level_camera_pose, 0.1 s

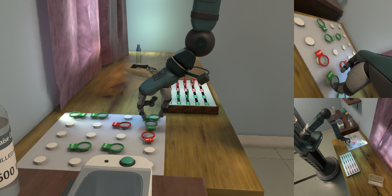R 17 299 725, -4 98 22, -99 -1 -16, 20, tips 15 23 124, 15 71 125, 7 43 74. Base. Camera 354, 0 33 94, 100 0 0
R504575431496598522401499484020t500500500i500500500m500500500 B500500500

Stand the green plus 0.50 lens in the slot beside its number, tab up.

R504575431496598521401499485020m500500499
